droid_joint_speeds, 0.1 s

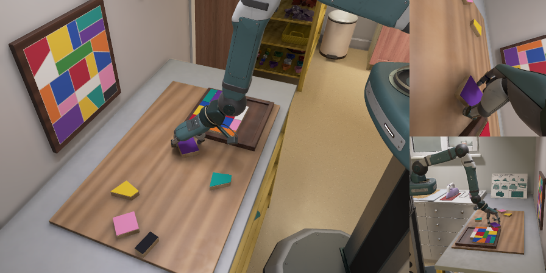R joints 15 65 107 -37 -39, 583 -146 34, 12 -42 -90, 96 27 0, 42, tips 15 8 125, 15 86 126, 6 44 74. Torso joints 763. Base. Camera 492 621 746, 3 -75 -66, -100 -5 0

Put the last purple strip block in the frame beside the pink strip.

[0.00, 0.00, 0.00, 0.00, 0.00, 0.62, 0.000, 0.000, 0.000, 0.000, 0.000, 0.000, 0.000, 0.000, 0.000, 0.000, 0.000, 0.000, 0.00]
